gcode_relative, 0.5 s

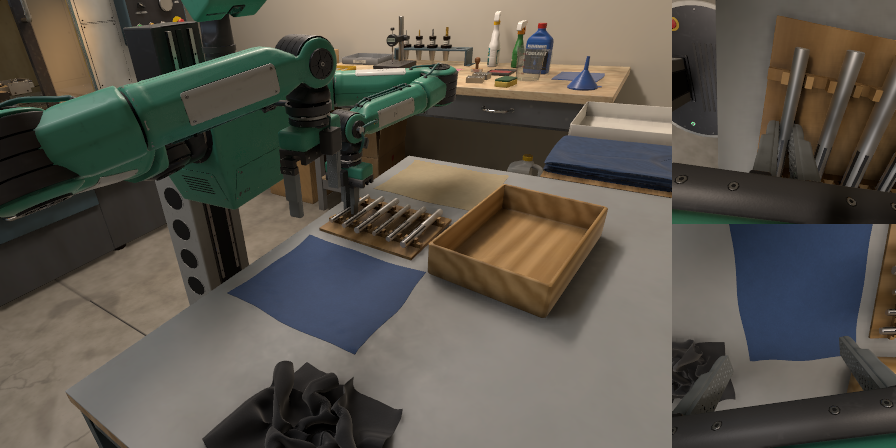R 438 -243 216, 0 0 -100, 0 100 0, 110. L 331 71 24, 1 0 -100, 99 -14 1, 11. Base. Camera 799 -794 514, -45 76 -48, 87 48 -6

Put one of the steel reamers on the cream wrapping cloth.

T2 G91 G1 X-0.2 Y0.7 Z15.8 A0.0 B0.0 C0.0 S0.0
